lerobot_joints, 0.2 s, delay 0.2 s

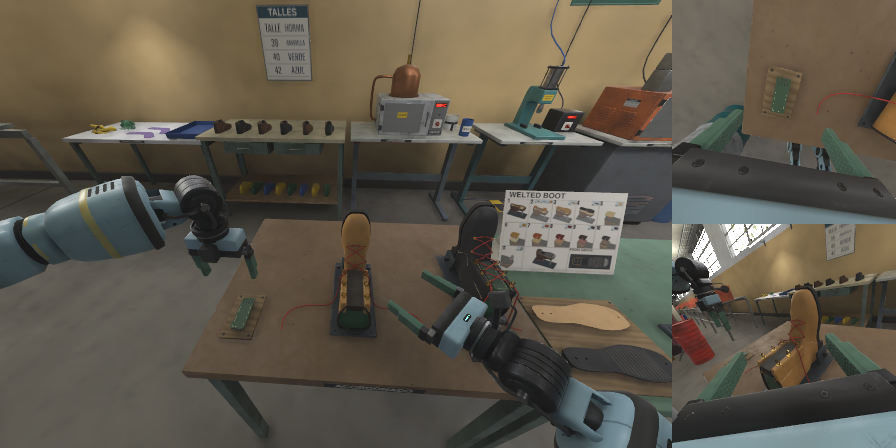R joints 22 47 -29 130 -145 18 10, 452 -131 222, 71 70 -8, 70 -71 0, 110. L joints 104 52 -90 98 -92 88 -134, 499 294 192, 1 0 -100, 0 -100 0, 110. Torso joints 479. Base. Camera 148 6 616, 80 6 -60, 7 -100 0
{"right_j1.pos": 22.3, "right_j2.pos": 47.5, "right_j3.pos": -28.9, "right_j4.pos": 129.7, "right_j5.pos": -145.0, "right_j6.pos": 17.9, "right_j7.pos": 10.4, "right_grip.pos": 100, "left_j1.pos": 103.9, "left_j2.pos": 51.7, "left_j3.pos": -90.0, "left_j4.pos": 97.7, "left_j5.pos": -92.0, "left_j6.pos": 88.0, "left_j7.pos": -133.9, "left_grip.pos": 100, "t1.pos": 479.4, "forward.pos": 0.0, "left.pos": 0.0, "turn_left.pos": 0.0}

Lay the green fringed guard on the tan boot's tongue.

{"right_j1.pos": 22.1, "right_j2.pos": 45.2, "right_j3.pos": -30.7, "right_j4.pos": 126.1, "right_j5.pos": -141.6, "right_j6.pos": 15.5, "right_j7.pos": 3.9, "right_grip.pos": 66, "left_j1.pos": 98.9, "left_j2.pos": 52.7, "left_j3.pos": -92.0, "left_j4.pos": 98.4, "left_j5.pos": -95.7, "left_j6.pos": 82.8, "left_j7.pos": -133.1, "left_grip.pos": 66, "t1.pos": 479.1, "forward.pos": 0.0, "left.pos": 0.0, "turn_left.pos": 0.0}
